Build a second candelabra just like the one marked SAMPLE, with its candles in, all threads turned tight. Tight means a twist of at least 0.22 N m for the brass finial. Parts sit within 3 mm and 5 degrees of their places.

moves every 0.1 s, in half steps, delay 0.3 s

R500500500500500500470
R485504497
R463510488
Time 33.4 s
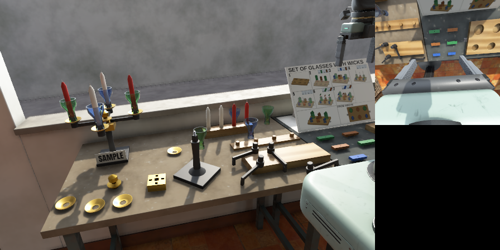C523 R642543457500600500598500519110e620451375

R437518479
R414526473
R399534470500502500500
R394536467
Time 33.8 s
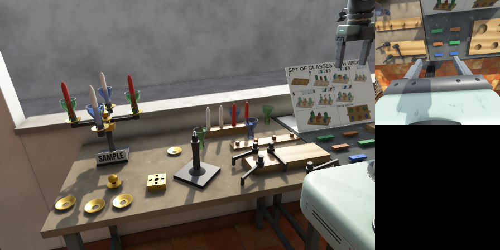C523 R636545455500600500598500519080e620451374

R394536467
R394538467500502500500
R396538464
R396538464
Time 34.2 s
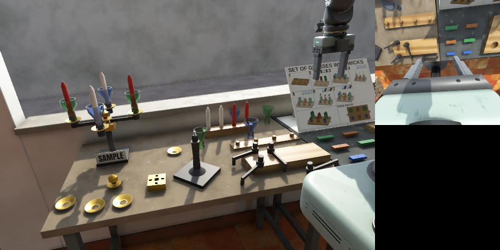C523 R614552448501600500598499518080e616450369

R396538464
R397540462
R397540460500502502500
R397540460
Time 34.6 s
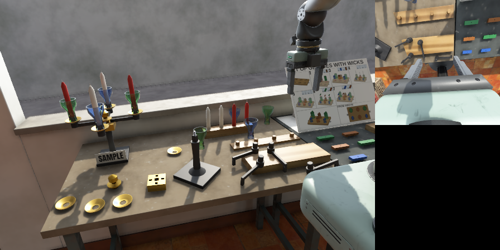C523 R591561440501600500598499517080e613450369

R399540460498502500500
R399540460
R399540460498502502500
R399542458
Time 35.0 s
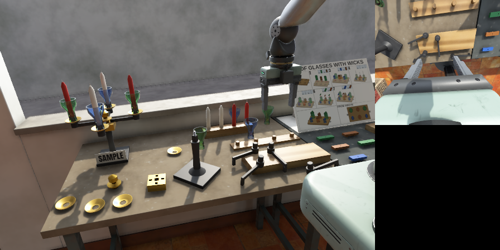C523 R568570431501600500599499516080e607451374

R399542460
R399542460500502502500
R399542462
R398542464500502502500
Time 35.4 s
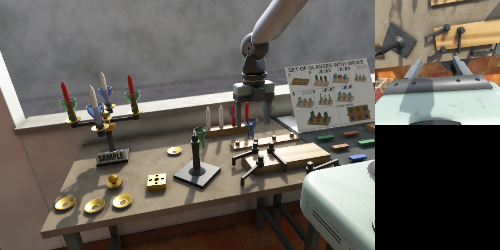C523 R546579422500600499599500515080e597455382

R397542468498502502500
R395542472498502502500
R394544479500504502500
R394542485
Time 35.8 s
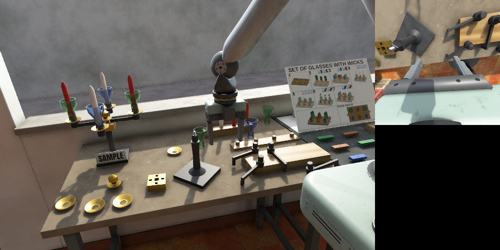C523 R523588413500600499599500513080e581462387

R393542491500502500500
R392542498500504500500
R392542501
R394540507502502502500
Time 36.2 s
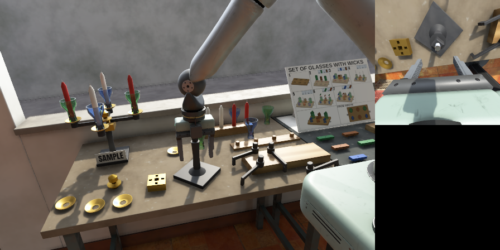C523 R500598409499600499599501511080e564474390

R410536510502502500500
R434532508502502500500
R463520507
R487508505
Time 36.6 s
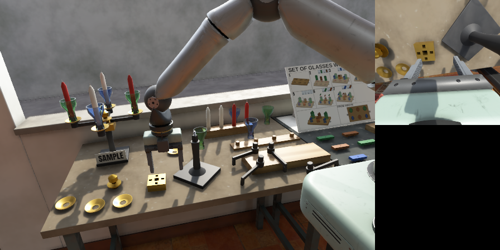C523 R476607409500600499600500509080e547491391

hold
R500500500
hold
R500512500
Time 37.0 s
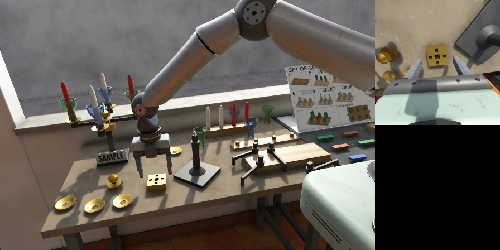C523 R469611410500600500600500508080e541500391

R498532502
R498544502
R498542502
R500530502
hold
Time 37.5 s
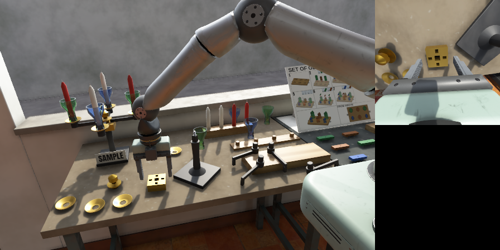C523 R469614410500600500600500508080e540502391

hold
R500500500500500500460
R500500500500500500460
R500500498500500500460
